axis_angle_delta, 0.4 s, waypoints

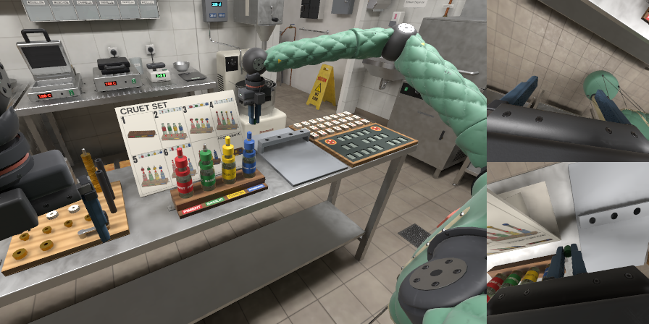R 788 -4 1024, 0 -1 -100, -21 -98 1, 14. L 440 647 1144, 0 0 -100, 0 -100 0, 110. Base. Camera 142 589 1402, 65 -54 -54, -64 -77 0

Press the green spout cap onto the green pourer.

right position: -2.6 8.8 3.9; rotation: 0.92 0.34 0.17 0.2; gripper: 0.0
left position: 0.0 0.0 0.0; rotation: 0.77 -0.63 0.01 0.1
base: 0.0 0.0 0.0
